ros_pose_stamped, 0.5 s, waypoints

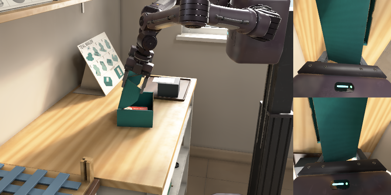R 550 -102 1042, 27 -2 -96, 96 11 26, 71. L 552 111 1041, 27 1 -96, -95 14 -27, 71. Base. Camera 482 1500 1534, 1 -93 -36, -100 -1 2
right_pose: {position: {x: 0.5499, y: -0.1024, z: 1.0416}, orientation: {x: 0.660, y: 0.739, z: 0.083, w: 0.106}}
right_gripper: {position: 0.0709}
left_pose: {position: {x: 0.5518, y: 0.1110, z: 1.0413}, orientation: {x: -0.650, y: 0.748, z: -0.086, w: 0.106}}
left_gripper: {position: 0.0711}
base: {forward: 0.0000, left: 0.0000, turn_left: 0.000}

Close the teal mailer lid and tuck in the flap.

right_pose: {position: {x: 0.5218, y: -0.0916, z: 1.0167}, orientation: {x: 0.668, y: 0.689, z: 0.194, w: 0.202}}
right_gripper: {position: 0.0609}
left_pose: {position: {x: 0.5233, y: 0.1008, z: 1.0167}, orientation: {x: -0.662, y: 0.695, z: -0.194, w: 0.202}}
left_gripper: {position: 0.0611}
